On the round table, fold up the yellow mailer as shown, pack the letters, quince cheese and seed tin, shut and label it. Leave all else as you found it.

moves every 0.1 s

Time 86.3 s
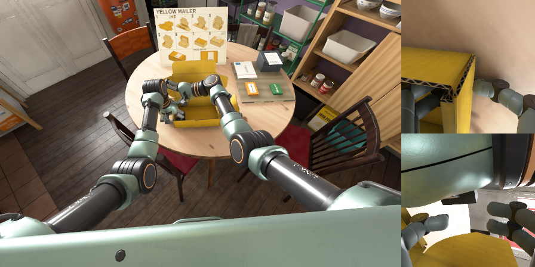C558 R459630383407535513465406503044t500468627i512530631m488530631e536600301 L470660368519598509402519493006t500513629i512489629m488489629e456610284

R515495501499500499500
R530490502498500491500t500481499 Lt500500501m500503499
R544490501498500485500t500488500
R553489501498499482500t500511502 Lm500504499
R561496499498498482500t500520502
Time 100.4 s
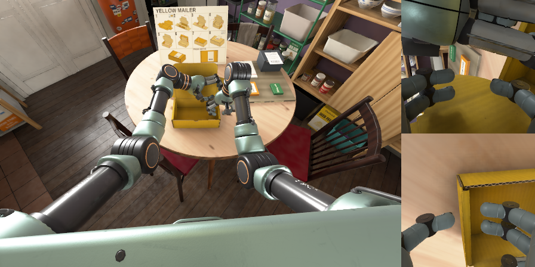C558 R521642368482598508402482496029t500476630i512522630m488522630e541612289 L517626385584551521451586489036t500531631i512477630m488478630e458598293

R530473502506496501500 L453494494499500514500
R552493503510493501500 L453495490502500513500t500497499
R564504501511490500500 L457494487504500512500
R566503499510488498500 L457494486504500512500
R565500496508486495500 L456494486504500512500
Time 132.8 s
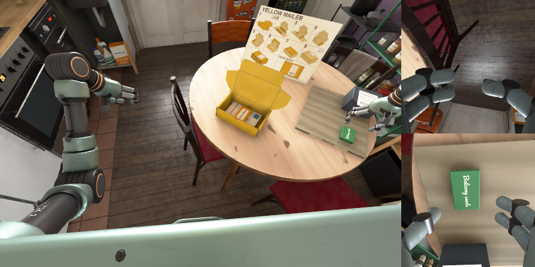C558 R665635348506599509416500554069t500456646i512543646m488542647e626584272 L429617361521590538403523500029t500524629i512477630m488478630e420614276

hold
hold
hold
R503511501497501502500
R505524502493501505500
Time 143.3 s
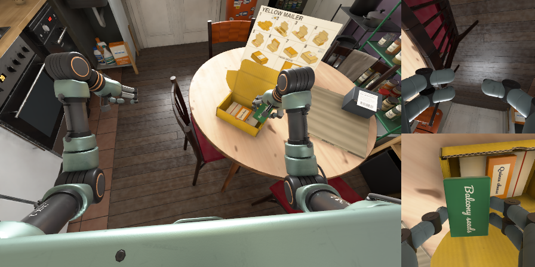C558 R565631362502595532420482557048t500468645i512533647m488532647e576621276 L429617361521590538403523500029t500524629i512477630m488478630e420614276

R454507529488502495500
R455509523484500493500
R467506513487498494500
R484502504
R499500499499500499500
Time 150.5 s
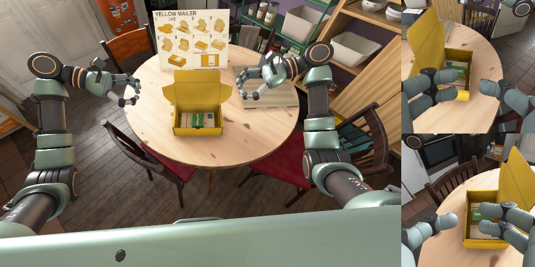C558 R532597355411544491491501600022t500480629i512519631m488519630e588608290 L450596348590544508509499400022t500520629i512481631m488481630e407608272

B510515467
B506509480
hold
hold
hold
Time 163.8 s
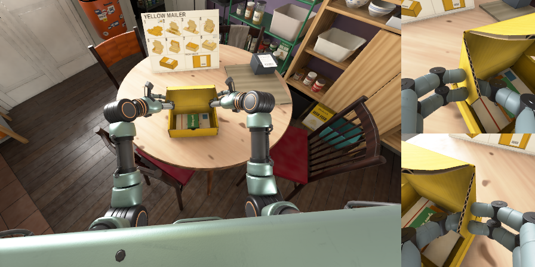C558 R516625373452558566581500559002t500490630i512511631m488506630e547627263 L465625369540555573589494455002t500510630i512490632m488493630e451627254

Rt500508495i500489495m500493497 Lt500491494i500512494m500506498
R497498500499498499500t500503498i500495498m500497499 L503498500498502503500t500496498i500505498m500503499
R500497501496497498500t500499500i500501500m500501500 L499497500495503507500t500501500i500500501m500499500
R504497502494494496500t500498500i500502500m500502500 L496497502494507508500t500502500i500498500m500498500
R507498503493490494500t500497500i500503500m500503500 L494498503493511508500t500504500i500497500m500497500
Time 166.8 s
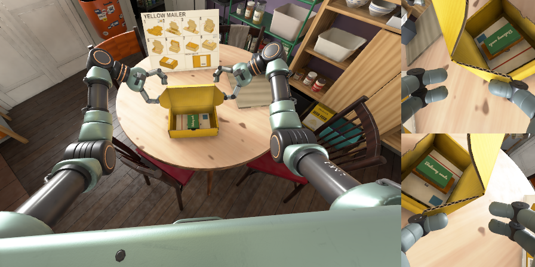C558 R518619381423564503457445572045t500469629i512531630m488531631e565601302 L462619376576564516470555422045t500532630i512469631m488469630e428601291

R492502487498500500500t500500501 L509503487499500500500
R491503487496500500500 L511503488497500500500
R490503487495500500500 L512503489495500500500
R490505486496500500500 L512504489495500499500
R491505486 L511505488498500499500
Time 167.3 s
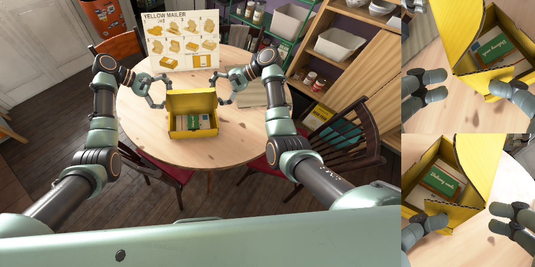C558 R514621375423564499457450575045t500469629i512531630m488531631e563605299 L467621371576564512470550419045t500532629i512469631m488469630e431605288

R491506485502499500500t500499501 L511506487502500500500
R494507486505500500500 L509507487505500500500
R496508486507500501500 L506507487507500500500
R499509486508500501500t500499501 L503508487508500501500
R500510487509500501500 L502510487509500501500
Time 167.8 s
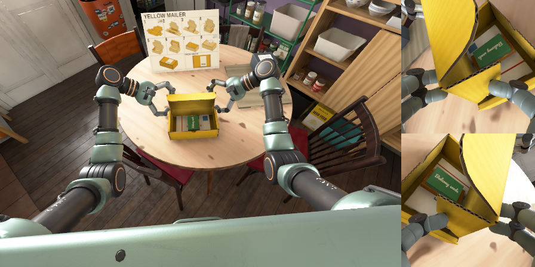C558 R512625368423563505457442569046t500468630i512532630m488531631e562613291 L470625365575564518469558425045t500531629i512469631m488469630e434613280

R501512488509500501500i500499500 L501512487509500500500t500500501i500501500
R501512489508500501500t500499500i500498500 L500512489508500500500
R501512491505500500500 L500512491505500500500
R501512493t500498501i500499501 L500512493
R501508496t500501500i500498500m500498499 L500508496t500501501i500502500
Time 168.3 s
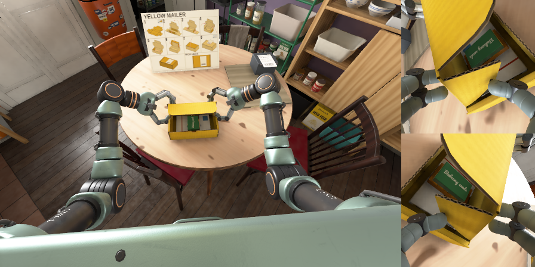C558 R512632364422562511457435563047t500467630i512532631m488531631e563620282 L470632361575562524469565430045t500531629i512469631m488469630e434620271

Rt500503499i500497499m500497499
Rt500503499
Rt500503499m500498499
R500499499t500505499i500494499m500496500
R509492499499500500500m500496500 Li500502499
R519483500497501501500t500504499i500493499 Lt500501500
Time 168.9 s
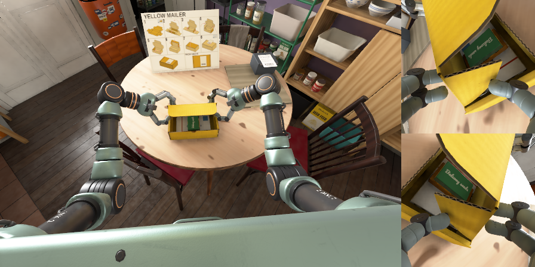C558 R514631364422562510457436564039t500471629i512529630m488526630e565620282 L470632361575562524469565430046t500532630i512469631m488469630e434620271

R519475498489505502500t500503499m500498500 Lt500499500i500503499m500502500
R510473494479508502500t500503499i500497499m500497499 Lt500497499i500504499m500503499
R501473491473510502500t500503499i500497499m500497499 Lt500495499i500505499m500504499
R498476491474509502500t500499502i500501501m500501501 Lt500496499
R498486494485505501500t500502500i500498500m500498500 Lt500497499i500506499m500503500
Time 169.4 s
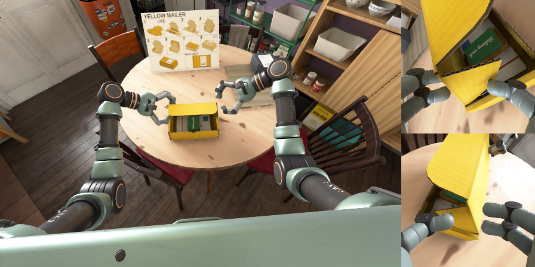C558 R518619361421562499469461587031t500475628i512524629m488523629e569615289 L470632361575562524469565430041t500529629i512469631m488473629e434620271

R500495497t500499501i500501501m500501501 Li500505499m500501500
Rt500500501i500500501m500501501 Lt500499500m500500501
R500499499 L500499499t500501500m500499501
hold
hold
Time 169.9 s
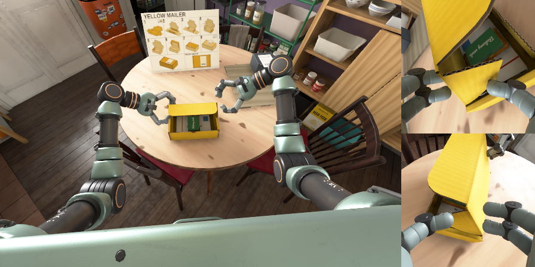C558 R518618361421562498470465589032t500475630i512524631m488524631e569614289 L470632361575562524469565430041t500530629i512470631m488473630e433620271

hold
hold
R492490494486506501500 Li500503500
R481482490473511503500 L501499498m500499500
R467484491470512503500
R458494494475509502500 L500500498
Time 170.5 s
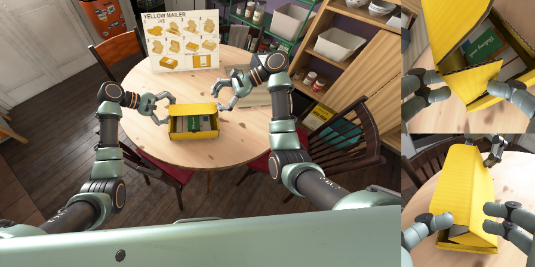C558 R511613358419558490481491598032t500475630i512524631m488524631e563613292 L470632360575562524469565430041t500530629i512470631m488473630e434620271

R452500495477508502500 Lt500501501
R456503496481508502500 L498499501
R471509497496505502500 L490496510500499500500i500503499
R488513498511502502500 L482492522500498500500
R499510499514500501500 L486491540499495500500i500499499m500497500
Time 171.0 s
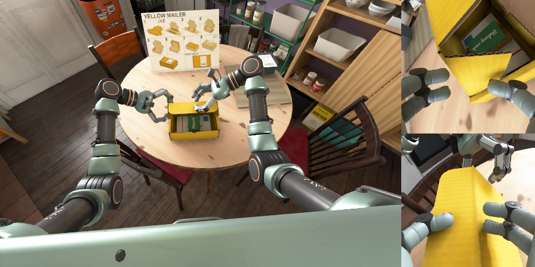C558 R494615357416553487491511599033t500475630i512524631m488524631e551614289 L468631363575562524470564430042t500531629i512471631m488472630e431617274

R501506498509500501500 L497492555498492499500t500501500
R501503499505500500500m500499500 L514498555498490498500
R501503499503500500500 L516502533499493499500i500499500
L509501511
R501500498m500499500 L501498500
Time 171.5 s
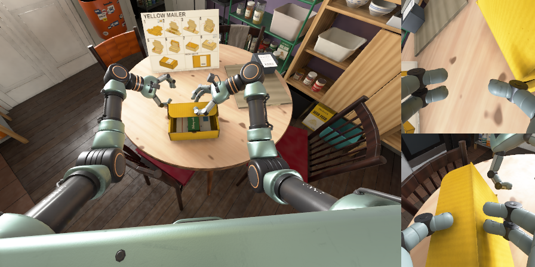C558 R493618356415553493491498600033t500474630i512524631m488525631e550616286 L468630385573561531479563425045t500532629i512470630m488470630e434606288

Rm500498500
Rm500498499
R500499499 L500499499
R500500499501500500500m500497499 L512504508499498499500
R501501498504500500500 L538514526498492498500
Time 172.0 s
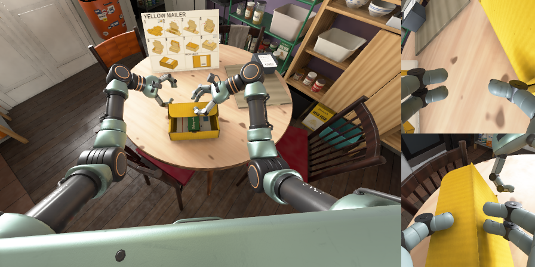C558 R493617357416553494491497600033t500475629i512524631m488525631e550616287 L472631388573560532482562424045t500532629i512470630m488470630e435606289

R502502498506501500500 L558520536498489498500
R502502499506501500500 L559521532498489499500
R501502499505500500500 L547521520498491499500
R501502498505500500500 L532523506
R501507494512500501500 L519521495500497500500
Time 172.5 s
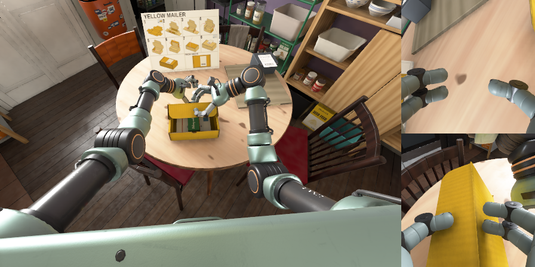C558 R493618356415553500492487599032t500475630i512524631m488523630e550618283 L496644399569560540494560420045t500532629i512470630m488470630e449594297

R501517488526500502500 L510515489
R502523484534499502500t500501500 L505507488
R502522488531500502500m500501500 L502501493
R501518495523500501500
R501517499518500501500
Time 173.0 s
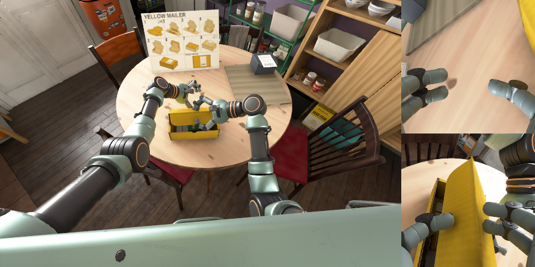C558 R494628352413544523493443582032t500475629i512524631m488524630e550627265 L498646397569560541495560420045t500531629i512470630m488470630e452599294

R500515500514500501500
R500513499511500501500
R500510499509500500500 L500499498
R500510498509500500500t500499500
R500509497509500501500
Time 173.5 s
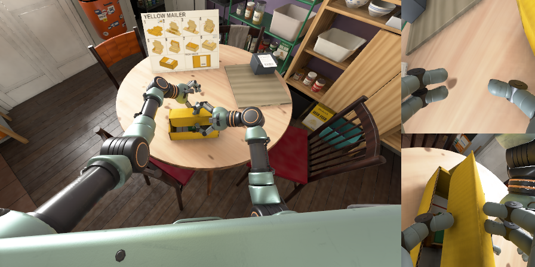C558 R494633351413538530494429570033t500475629i512524631m488525630e551629257 L497647397569560541495560420044t500531629i512470630m488470630e452599294

R501509496509500501500
R501508496509500500500m500498500 Lt500501500
R500507495508500500500t500501501
R500506496501500500500m500497500
R501506498487500499500t500501501
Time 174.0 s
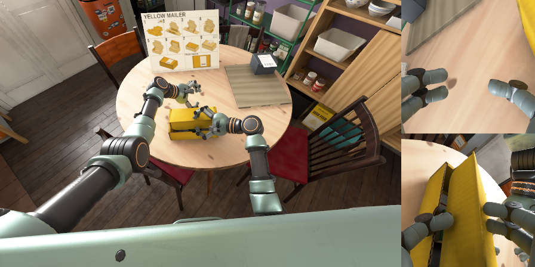C558 R494636349413535533494424565035t500474630i512524631m488527632e551630251 L497647397569560541495560420044t500531629i512470630m488470630e452599294

R501505499476500498500m500495499
R500504498471500498500m500494499
R500505495473500498500t500503499m500494498 Lt500502500
R501507495478500498500m500493498
R501509494484500499500
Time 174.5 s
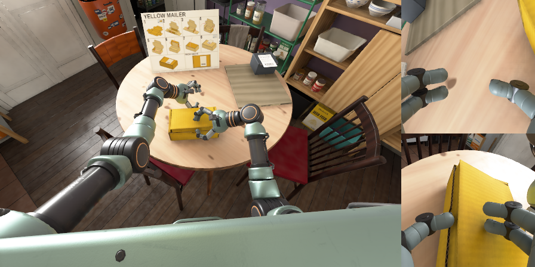C558 R495640347414549515492459591032t500476630i512524631m488525631e551628260 L498647396569560541495560420046t500533629i512470630m488470630e452599293

R501509494490500499500t500500499m500493498 Lt500500501
R500508495495500499500
R500507497497500500500t500499500 Lt500499500
R500506498
Rm500497499
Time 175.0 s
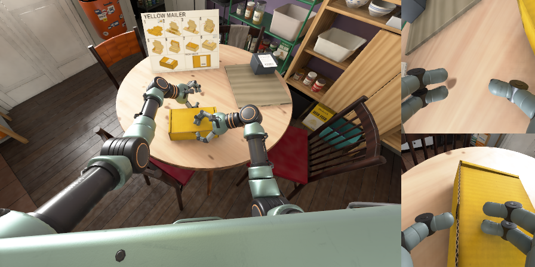C558 R495643346414550511492466594031t500475630i512524631m488522630e552628261 L498647396569560541495560420045t500532630i512470630m488470630e452599293

R500502499m500498499
hold
Rm500499500
R501494499t500501500i500499500 L498497500t500491500i500507500m500507500
R501479499t500504498i500497499m500498500 L496493503t500487500i500512500m500512500
R508467502502501499500t500508497i500494498m500495499 L493490506t500488500i500512500m500512500
R523470505505503498500t500511495i500491496m500493497 L492487508t500492499i500505500m500506500
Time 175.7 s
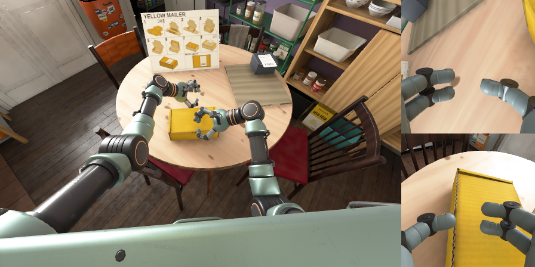C558 R496636346415551512492465593025t500479628i512522630m488520630e552628262 L496645398569560541495560420025t500521630i512479630m488479630e451598295

R540481509508505497500t500498501i500500501m500500501 L491486507t500496500i500505500m500505500
R553492513510506497500t500496503i500502502 L492486505t500505499i500502499m500502499
R560498515512507497500 L492486502502502501500t500503500i500502500m500502500
R563500516513508496500 L493486500505505503500t500501499i500501500m500501500
R560500515512508496500 L494487497508508504500t500495498i500504499m500504499
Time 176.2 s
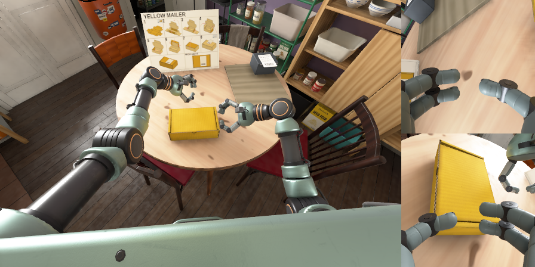C558 R523632354420552531500449586025t500479630i512520631m488520630e580626261 L492638401569560541492562422020t500521629i512483630m488483630e448594297

R560501515512507496500 L494487495510509504500t500499500i500500501m500500501
R561501515512507496500 L494487494511510504500t500496499i500503499m500503499
R561501516513508496500 L494487492511510505500t500499502i500500501m500499501
R560500515513508496500 L494487492511510505500t500498500i500502500m500502500
R560500515512508496500 L494487492511510505500t500500501i500499501m500499501
